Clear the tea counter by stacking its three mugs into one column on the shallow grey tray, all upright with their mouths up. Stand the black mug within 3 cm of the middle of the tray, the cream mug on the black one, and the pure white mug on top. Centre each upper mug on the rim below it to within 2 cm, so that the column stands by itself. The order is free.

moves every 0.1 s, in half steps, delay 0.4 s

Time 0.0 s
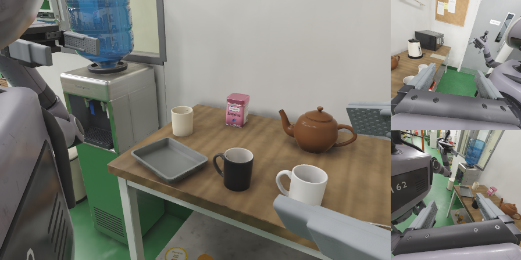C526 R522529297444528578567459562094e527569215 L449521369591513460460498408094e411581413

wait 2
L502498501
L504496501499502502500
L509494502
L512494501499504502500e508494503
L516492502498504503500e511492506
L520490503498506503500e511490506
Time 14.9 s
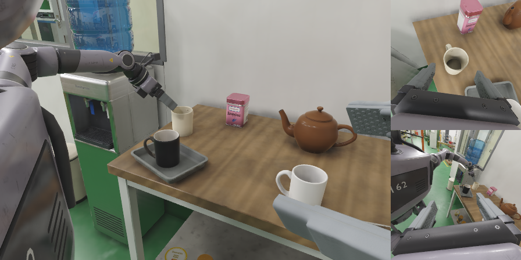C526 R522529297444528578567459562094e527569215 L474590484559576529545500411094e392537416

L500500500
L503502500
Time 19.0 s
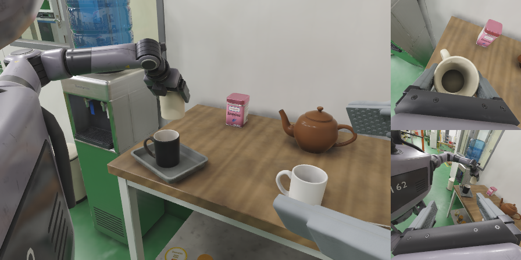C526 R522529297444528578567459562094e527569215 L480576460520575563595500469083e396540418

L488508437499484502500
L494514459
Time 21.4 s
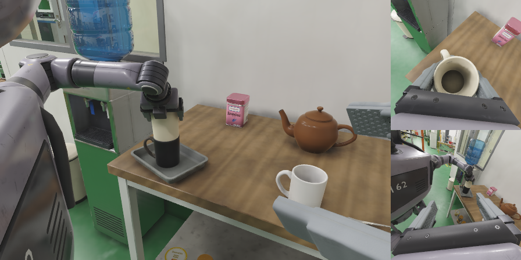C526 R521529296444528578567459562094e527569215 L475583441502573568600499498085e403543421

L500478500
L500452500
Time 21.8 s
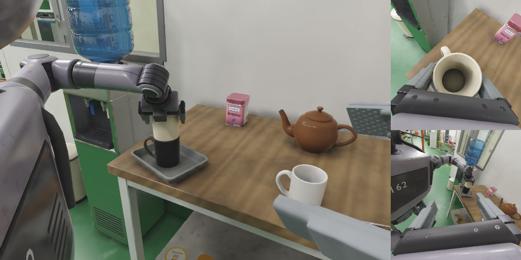C526 R522529297444528578567459562094e527569215 L475585441502574567600500497094e403543421

L511436493500502500500
L516466489
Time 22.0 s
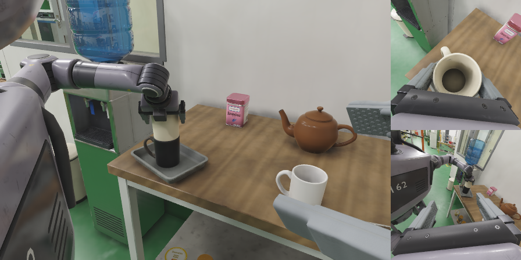C526 R522529297444528578567459562094e527569215 L475584441502574567600500497094e403543421

L520484488500504500500
L521488486500504500500
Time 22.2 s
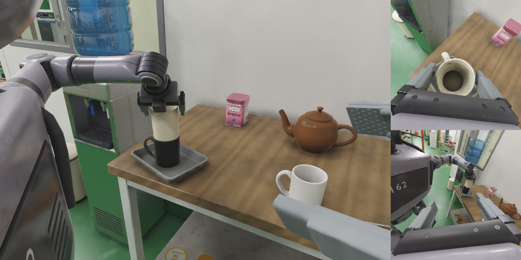C526 R521529297444528578567459562094e527569215 L475576441502574567600500497094e404543421

Re500502500 L522488484500506500500e526500505
Re500502500 L525490484497506500500e523490503
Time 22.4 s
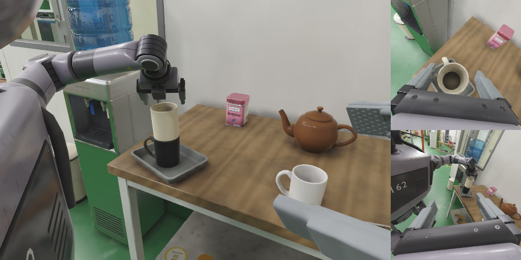C526 R521529297444528578567459562094e527569215 L476568440502574567600500497094e406544421

L538492477497516500500e529488502
L558498464498528503500e539496502
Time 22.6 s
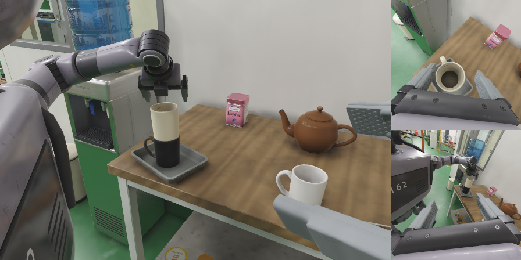C526 R522529297444528578567459562094e527569215 L478566439503574567600500496094e409545422

L570504456498538503500e542500502
L573508455496540502500e540502501
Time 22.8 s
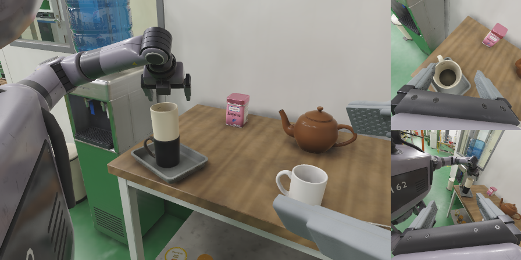C526 R522529297444528578567459562094e527569215 L480565437504574567600500494094e412545423

L570512456496540502500e536502500
L567514456496538502500
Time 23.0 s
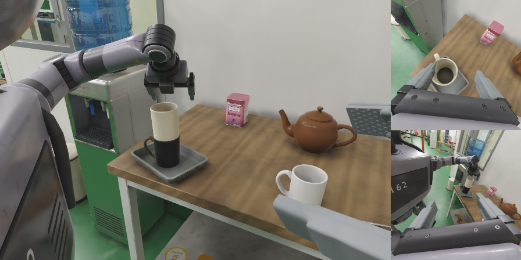C526 R521528297444528578567459562094e527569216 L484564435507575566599500489094e414544423

L567516456497540500500
L567518456496540502500
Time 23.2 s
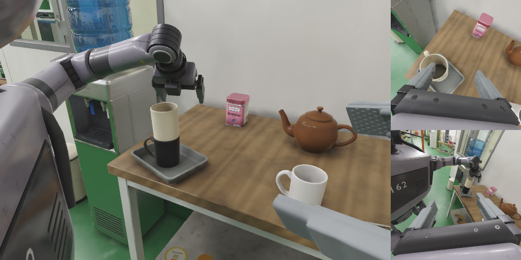C526 R522529297444528578567459562094e527569216 L491564430514575564597502476094e419544423

L566518458496540502500
L564520456496540502500
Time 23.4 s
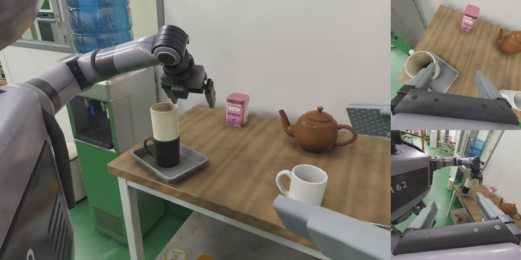C526 R521529297444528578567459562094e527569216 L498565426523577560593502462094e423544423

L564522456496540502500
L564524456496538502500
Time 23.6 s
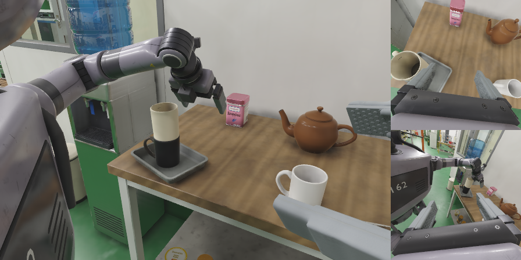C526 R522529297444528578567459562094e527569216 L505567421530577556586502450094e427545423

L563524458497538500500
L563526455499540502500
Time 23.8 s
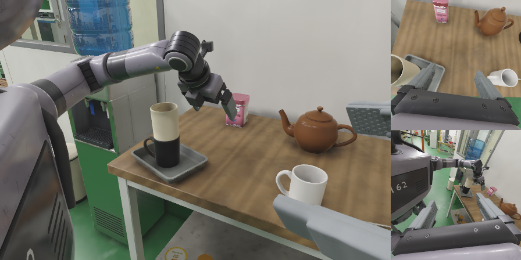C526 R522529297444528578567459562094e527569216 L512569417537579550578503438094e430545423

L562524457498538503500
L562526457496540502500e536504490
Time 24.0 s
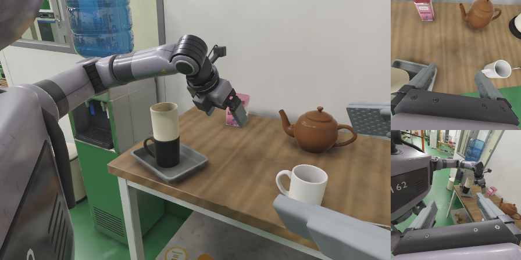C526 R521529297444528578567459562094e527569216 L519571412543580543568503427094e434546422

L562528457496540502500
L563530458497538500500
